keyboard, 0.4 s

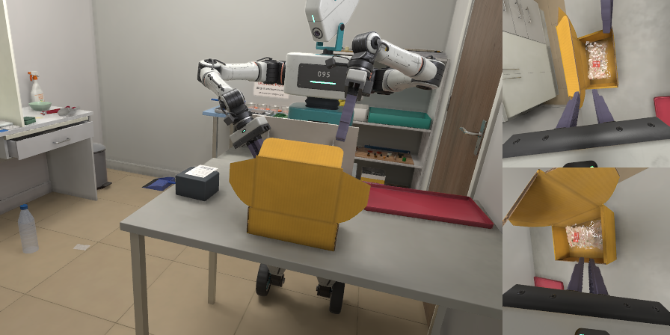R 84 385 1059, 51 79 -35, -66 62 43, 12. L 261 229 955, -21 93 -32, 27 37 89, 31. Base. Camera 531, 2 33 94, 100 -6 0

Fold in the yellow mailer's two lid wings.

R> a62 r36 s6 i6 e21 l3 z9 L> d61 f10 s36 e1 j3 z16
